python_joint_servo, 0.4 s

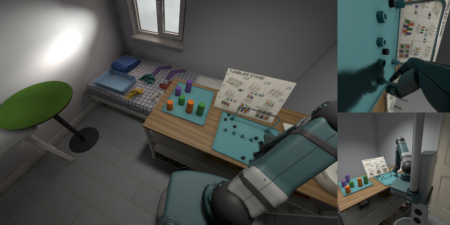R joints 44 42 127 -47 -62, 439 -391 46, 2 -75 -67, 100 2 1, 5, tips 15 32 124, 16 61 126, 6 43 74. Torso joints 625. Base. Camera 13 188 770, 60 12 -79, 20 -98 0
arm.servo_j([0.759, 0.732, 2.211, -0.816, -1.074])
arm.gripper.move(0.005)
arm.move_thumb(0.015, 0.032, 0.124)
arm.move_index(0.016, 0.061, 0.126)
arm.move_middle(0.006, 0.043, 0.074)
torso.move(0.625)
base.move(0.000, 0.000, 0.000)

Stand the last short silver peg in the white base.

arm.gripper.move(0.000)
arm.move_thumb(0.015, 0.038, 0.125)
arm.move_index(0.017, 0.053, 0.126)
